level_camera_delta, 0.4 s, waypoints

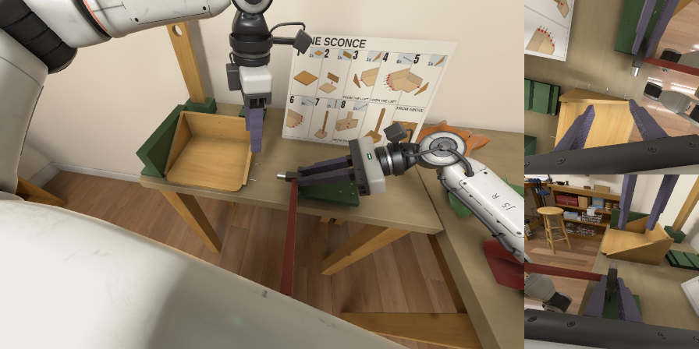R 105 361 275, -85 50 15, 17 0 99, 20. L -22 284 343, -3 100 0, 20 0 -98, 72. Base. Head 20 52. Camera 415, 0 79 62, 100 0 0

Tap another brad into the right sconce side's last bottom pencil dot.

R500499500499500500480 L464499589500421499547 B500500500 E499500
